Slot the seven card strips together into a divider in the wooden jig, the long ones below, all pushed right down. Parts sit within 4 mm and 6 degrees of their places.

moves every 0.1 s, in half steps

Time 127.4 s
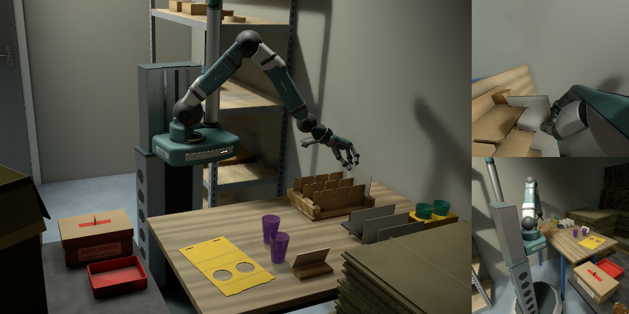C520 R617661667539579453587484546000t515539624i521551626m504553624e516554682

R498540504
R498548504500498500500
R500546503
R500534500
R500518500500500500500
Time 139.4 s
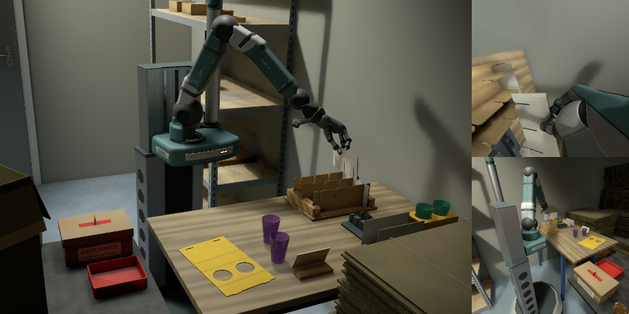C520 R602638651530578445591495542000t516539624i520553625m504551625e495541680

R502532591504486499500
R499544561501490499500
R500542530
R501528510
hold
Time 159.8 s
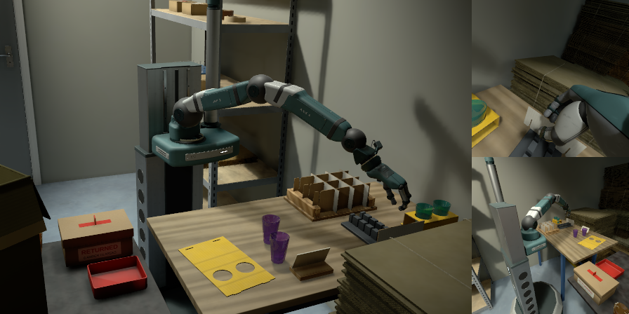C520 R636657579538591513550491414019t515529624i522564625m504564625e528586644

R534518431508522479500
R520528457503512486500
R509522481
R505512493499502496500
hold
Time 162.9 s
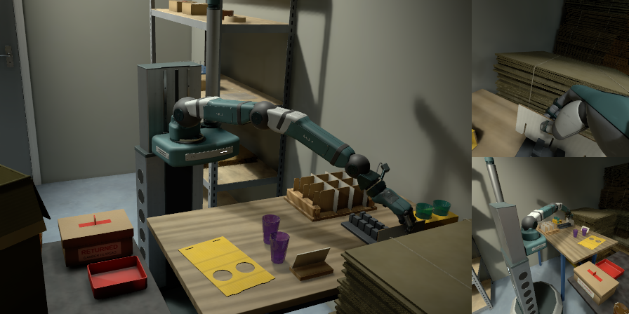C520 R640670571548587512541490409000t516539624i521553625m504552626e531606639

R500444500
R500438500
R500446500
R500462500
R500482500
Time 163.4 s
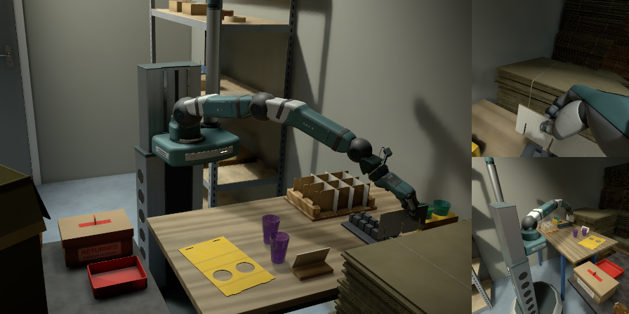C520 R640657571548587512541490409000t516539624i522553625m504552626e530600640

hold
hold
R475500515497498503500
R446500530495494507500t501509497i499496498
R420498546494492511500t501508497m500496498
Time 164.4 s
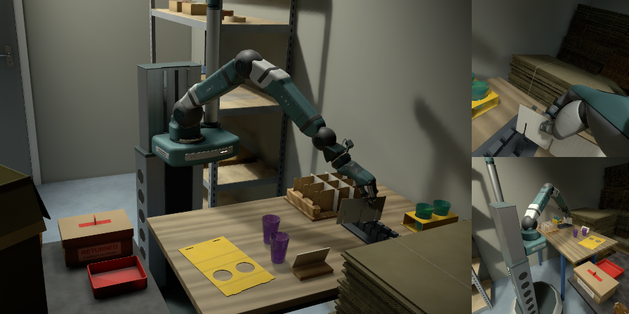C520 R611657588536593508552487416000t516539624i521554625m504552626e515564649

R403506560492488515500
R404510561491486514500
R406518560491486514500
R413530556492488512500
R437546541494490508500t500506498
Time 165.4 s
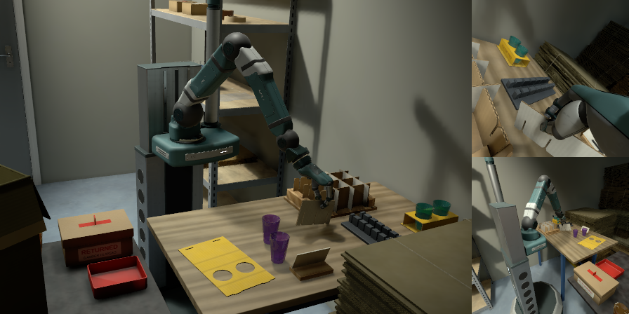C520 R582670605515599498574487434000t516539624i521553625m504552626e506554656

R512504489475464523500
R513504491474462522500
R512504492471462519500
R513504491470462517500
R513506493470462514500
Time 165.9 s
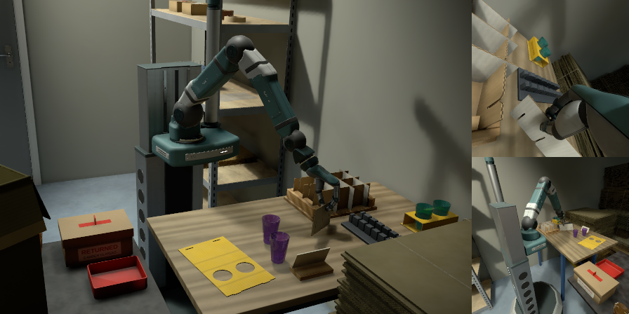C520 R584671602500597477593491464000t516539624i521553625m504552626e509556655

R514508495468462513500
R514508495466464510500
R514508495464464508500
R513508496463466507500
R513510496460468504500
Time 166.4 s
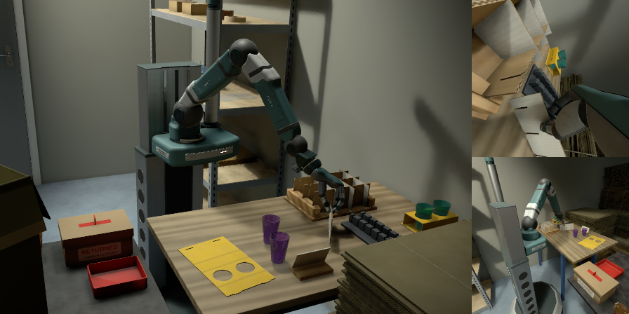C520 R588673599504584446600496501000t516539624i521553625m504552626e512559655

R511510498460470501500
R510512499460474501500
R508510500467480500500
R506508500477486499500
R501504499487494498500
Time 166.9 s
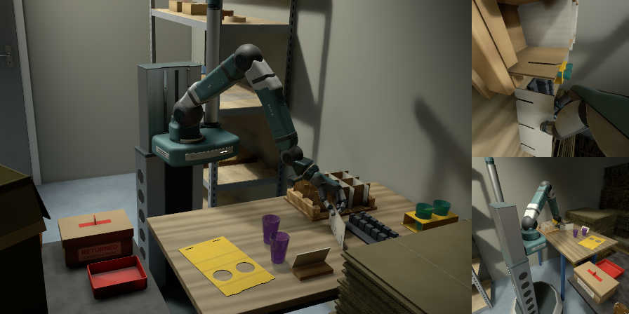C520 R591674598517565425598501522000t516539624i521553625m504552626e516563654

hold
hold
hold
R501472499t500510497i499494498m501495497
R500442500t501515494i499491496m501494496
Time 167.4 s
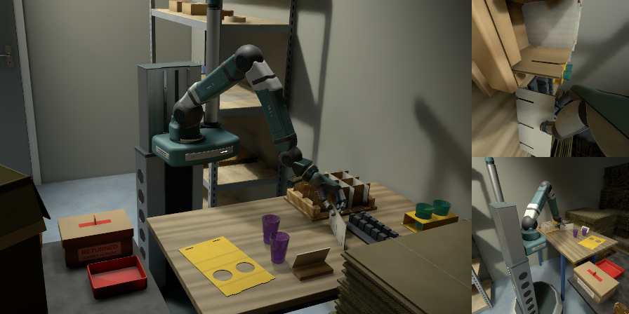C520 R592673598517563424597500523000t516539624i521553625m504551626e515562654

R498412507500498500500
R496400517t501515494m500494497
R494400532501496501500
R489408551501492501500
R483428573501490501500
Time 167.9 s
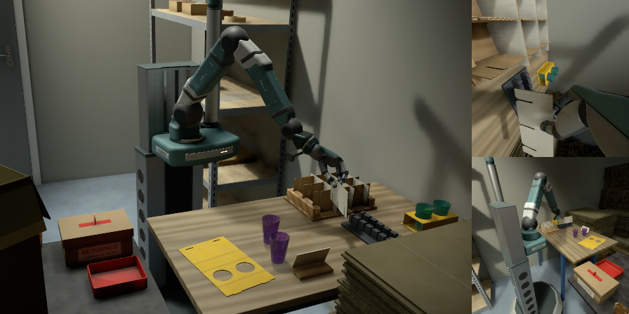C520 R591652603519563425597501525000t516540624i521553625m504551625e502548664

R477446590501488501500
R472470599501486501500
R468486603501484501500
R462496603503484503500
R458500602503484503500
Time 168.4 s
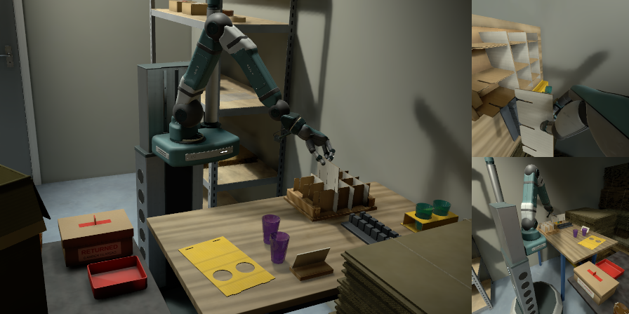C520 R583641629528564429592502538000t516540624i521553625m504551625e488539677

R455506599504484502500
R455512590504486502500
R466522564501490501500
R480530537501494501500
R494524517
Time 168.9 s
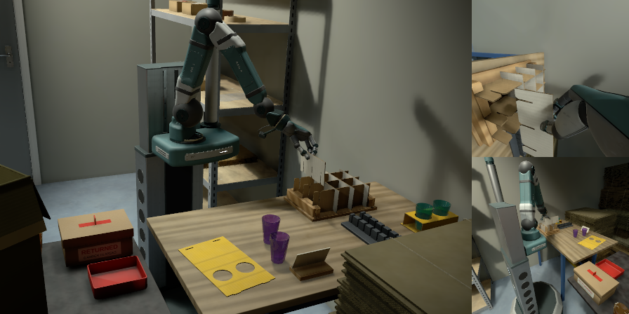C520 R574645648535566433588502548000t516540624i521553625m504551625e481536682

R498512507
Rt500514495
R500500500500500500500
hold
hold
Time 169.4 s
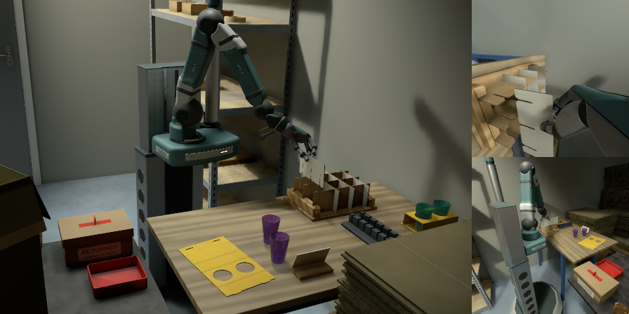C520 R574647649535566434588502548000t516539624i521553625m504551625e482537682

R500500503497494508500
R501502504492490515500
R503508503494492511500
R501512501
R500512500
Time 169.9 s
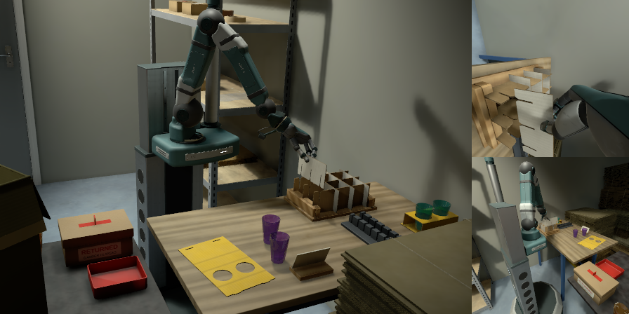C520 R574648649533566433585510552000t516539624i521553625m504551625e483537682

R500512500
R500516500
R500524500
R497532500
R496538498
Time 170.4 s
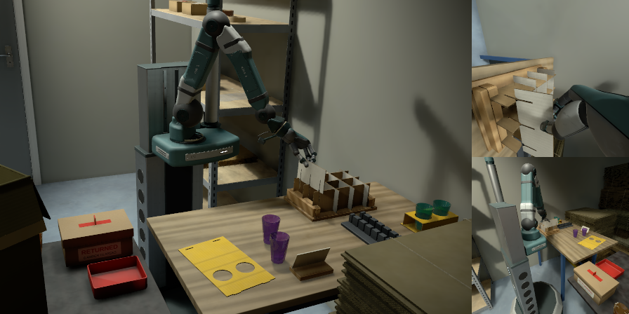C520 R574653649533566433585510552000t516539624i521553625m504551625e488538681

R496540498
R497540497
R497536497500500500500
R499534496
R497538494500502500500
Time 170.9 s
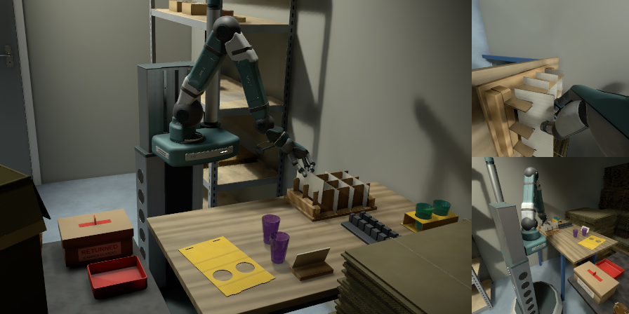C520 R573663649533566432585510551000t515539624i521553625m503551625e497542678

R500546492
R500542494
R499532499
R499520501
R500514500
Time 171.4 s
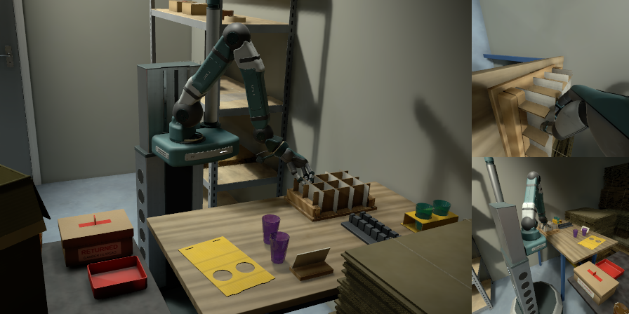C520 R573671648533566432586509550000t515539624i521552625m503551625e506547675

Rt502516494
hold
R497512497
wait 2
R497514497
R497516497t502513496i500495498m501496498
Rt501504499i500498500m500499500
Rt500499500i500501500m500501500
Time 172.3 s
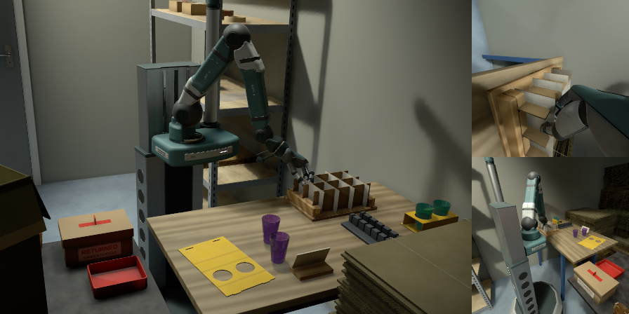C520 R573671648533566433586508550000t514537625i520551625m504551625e506547675

R497516494t500497500i500504500m499504500
Rt501496500i500506500m500506500
Rt501495499i501511501m500510500
Rt501495499i502513501
Rt501499500i502514502
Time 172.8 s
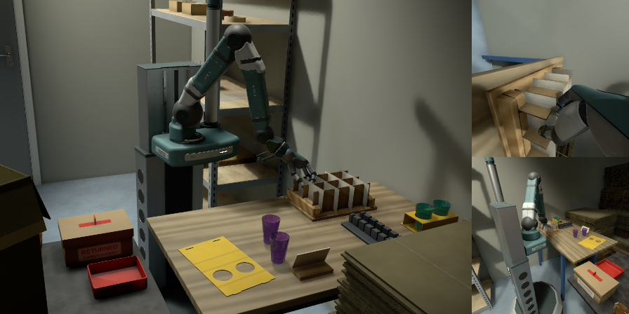C520 R574672648533567433586508550013t515531624i520557624m504560625e507548675

Ri502513502
Ri502511502
Rt500501500i503510502
hold
hold
R492500497i503505501
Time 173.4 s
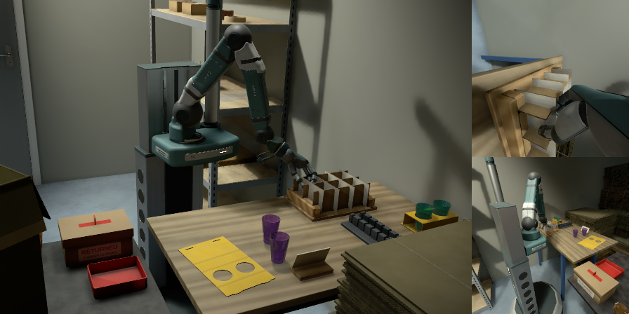C520 R574672648533567433586507550016t515532624i520565626m504561625e507548675

R492490497t500498500i504506500m501502500
R492476494i504505500
R492462494i503503500
R496458496i501499500m500501500
R500462497i498494500
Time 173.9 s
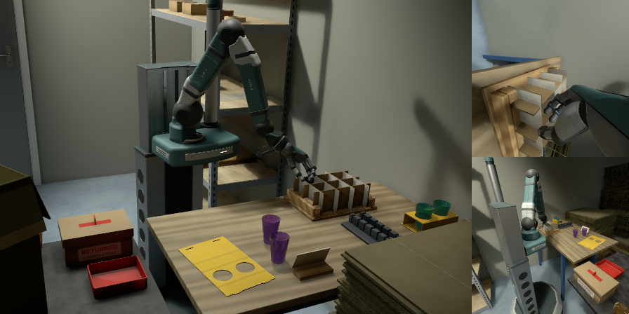C520 R573665648533566432586510551021t515530624i524570626m504563625e499543677

R500478497i497493500
R500490497
R499498499
hold
hold
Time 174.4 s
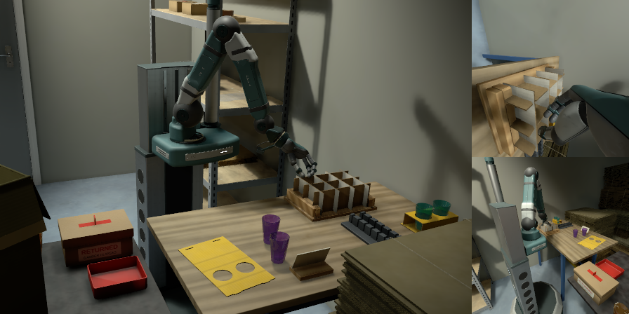C520 R573662648532566432586510551018t515530624i521563626m504563625e496542678

R497476497501502501500t500489500i500511499m500511500
R492450494504506502500t500487500i500513499m500513500
R474434481515518502500t500488500i500512500m500512500
R453436467527532505500i500506500
R444442457534542507500
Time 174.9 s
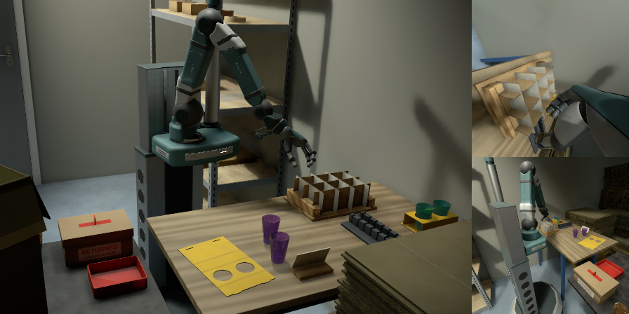C520 R568651644523573436591507541043t515518624i521576625m504576625e481537681

R441446457535546503500
R444452460534546501500
R449458463531544498500
R462466470523536498500
R474476478516526499500
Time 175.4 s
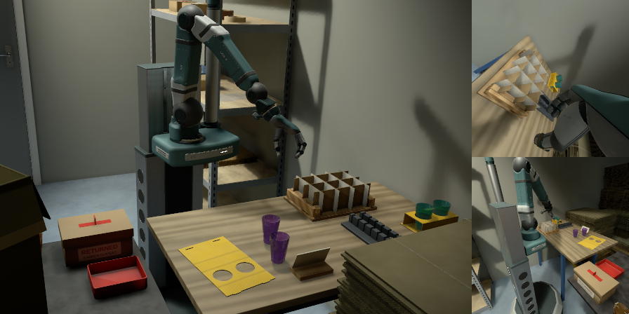C520 R553639636501590456600500504045t515517624i521577625m504577625e465534687

R485488487508514500500
hold
hold
R500500497
hold
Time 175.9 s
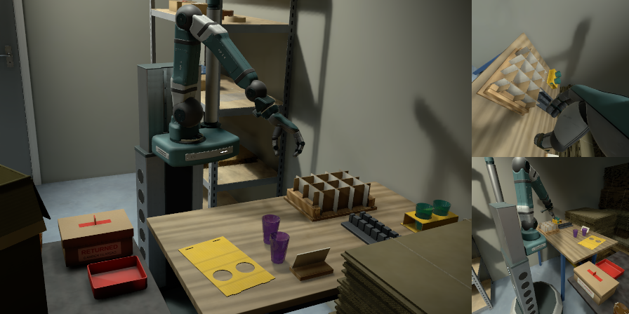C520 R552638635499591458600500500045t515517624i521577625m504577625e463534688

hold
hold
hold
hold
hold
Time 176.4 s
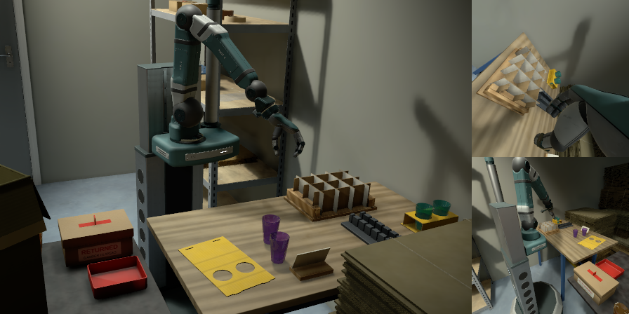C520 R552638635499591458600500500045t515517624i521577625m504577625e463534688

hold
hold
hold
hold
hold
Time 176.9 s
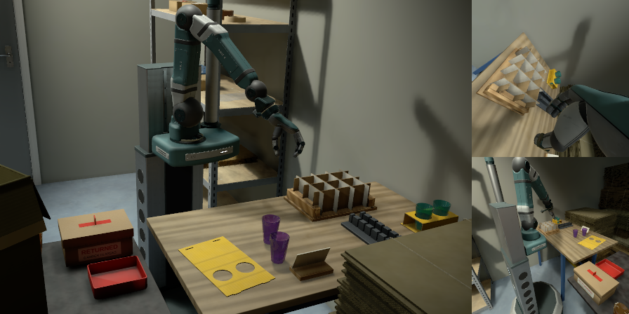C520 R552638635499591458600500500045t515517624i521577625m504577625e463534688

done
